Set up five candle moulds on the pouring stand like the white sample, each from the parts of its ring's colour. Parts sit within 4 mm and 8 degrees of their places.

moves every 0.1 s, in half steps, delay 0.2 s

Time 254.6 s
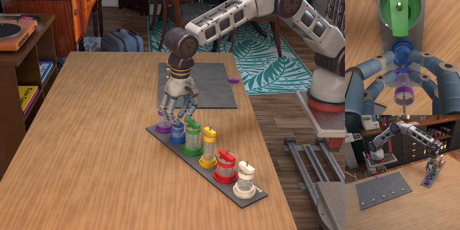C529 R510669554499600502417500444023t518479646i518519647m482519647r482481647e590584601

R549478590502482501500
R553492598500480500500
R553500598501478498500
R554506596501478498500
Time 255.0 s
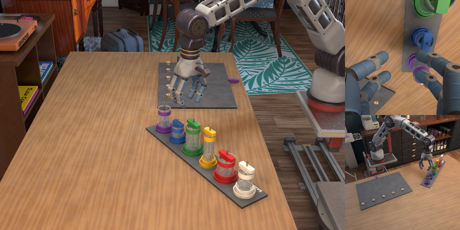C529 R518659569498600502423499436041t518472646i518528647m482528647r482472647e600570611

R554510596500476500500
R553512598502476501500
R551514597502476501500
R552518595503474500500
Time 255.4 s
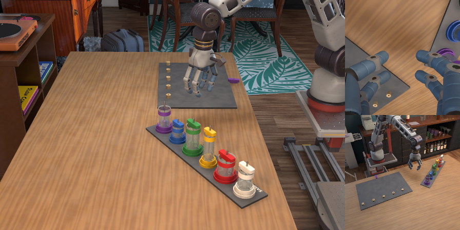C529 R531660593497600500437499422041t518471646i518529647m482529647r482471647e615557626

R552518595503474500500
R551518594502474501500
R552520595500474500500
R553522594503474500500
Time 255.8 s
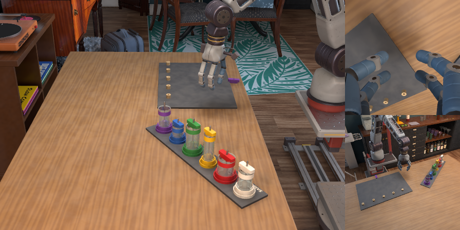C529 R541663611496600501451499413041t518471646i518529647m482529647r482471647e622552633

R551522594503474500500
R551522594503476500500
R552524595502476501500
R552524595502478501500
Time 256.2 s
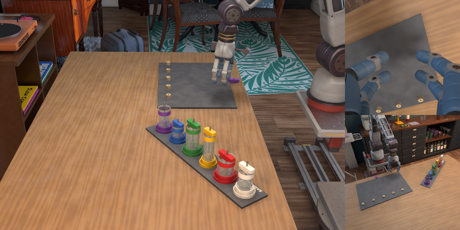C529 R554669634495600500471499404041t518471646i518529647m482529647r482471647e633548642

R552526595503480500500
R552528595503480500500
R550528591503482500500
R543526580503486500500
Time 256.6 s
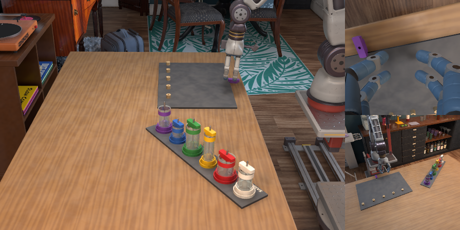C529 R565674655494600500487499401041t518471646i518529647m482529647r482471647e638546648

R534526563503490500500
R520526536
R507522513
R500514503
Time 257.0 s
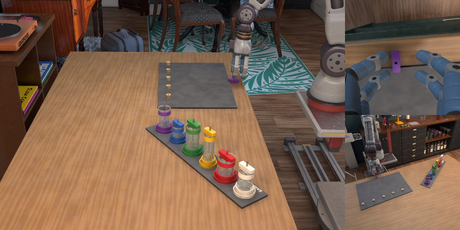C529 R574679670494600500496499400041t518471646i518529647m482529647r482471647e639547651

R500504500500500500500
hold
hold
Rt500506500i500496500m500496500r500505500
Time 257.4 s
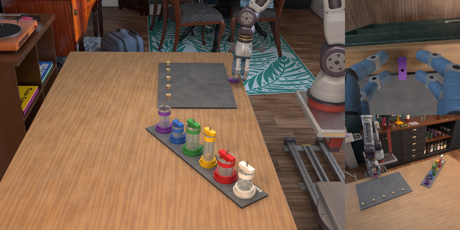C529 R575682672494600500497500400041t518471646i518529647m482529647r482471647e637547653

Rt500504502i500497501m500495500r500506499
Rt500504502i500497501m500495500r500506499
Rt500506501i500497501m500494499r500506499
Rt500508499i500496500m500494499r500505499
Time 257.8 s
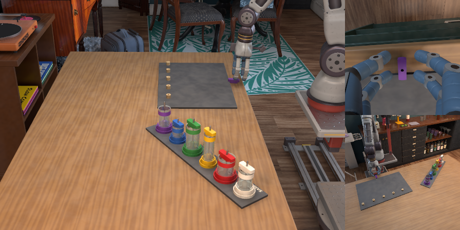C529 R575682671494600500497500400035t518475648i518526647m482525647r482476647e637547653

Rt500509498i500496500m500494499r500505499
Rt500507499i500496500m500495499r500505499
Ri500496500m500495499r500505499
Ri500495500m500495500r500505500
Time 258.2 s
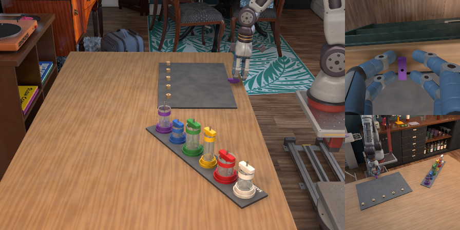C529 R575682671494600500497500400022t518484647i518522648m482519646r482481645e637547653

Ri500495500m500495500r500505500
Ri500495499m500495499r500505499
Ri500495499m500494499r500505499
Rt500497500i500499499m500503502r500497502
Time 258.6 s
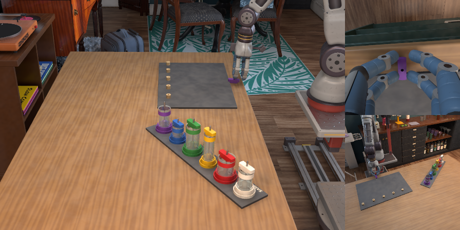C529 R575682671494600500497500400013t518487647i518516647m482513645r482488645e637547653

R500498500t500494500i500504500m500508502r500492502
R500496500t500491500i500508500m500512502r500488502
R500496500t500489500i500511500m500512501r500488501
R499496502t500489500i500511500m500511500r500488500
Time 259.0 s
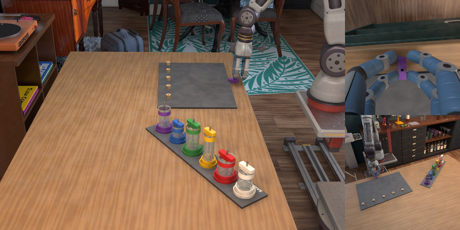C529 R575682671494600500497500400020t518482647i518518647m482518647r482483647e637547652

R499494502
R500494500
R500496500m500502500
R500496500
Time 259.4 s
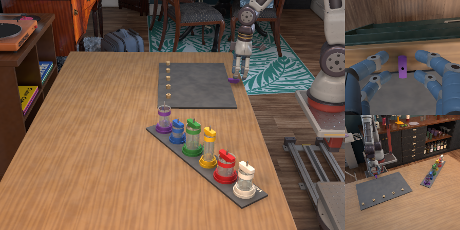C529 R575681672494600500497500400041t518471647i518528647m482528647r482471647e638547652

hold
R500498500
R500498500
hold
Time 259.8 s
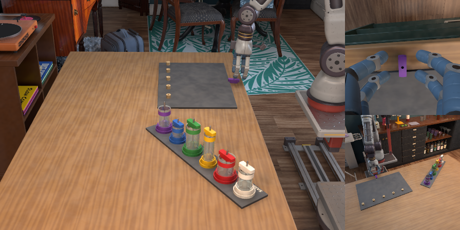C529 R574680672494600500497500400042t518471647i518529647m482528647r482471647e638547652

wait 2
Rt500505501i500497501m500497501r500503501
Rm500494499r500505499
Rt500506501m500494499r500506499
Rt500507500i500496500m500493499r500506499
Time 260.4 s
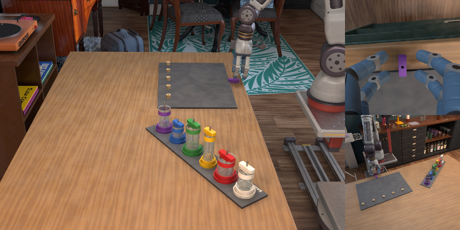C529 R575680672494600500497500400039t518473647i518528647m482527647r482472647e639547652

Rt500508499i500496500m500495499r500505500
Rt500508499i500496500m500495499r500505500
Rt500506499i500495500m500495499r500505499
Ri500495499m500495499r500505499
